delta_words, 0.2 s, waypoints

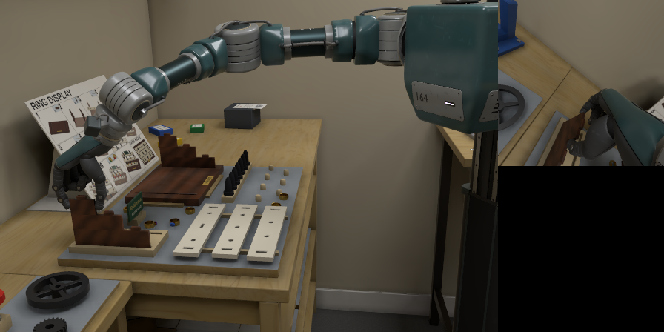R -327 362 939, 0 100 0, -98 0 17, 32, tips 15 13 124, 15 77 125, 6 43 74, -10 40 66, -21 39 59. Base. Camera 478, -1 30 95, 100 4 0

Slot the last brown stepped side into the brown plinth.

R away 1 tipaway 0 close 17t501515498i502484498m500500497r500501497l500500498 B500500499
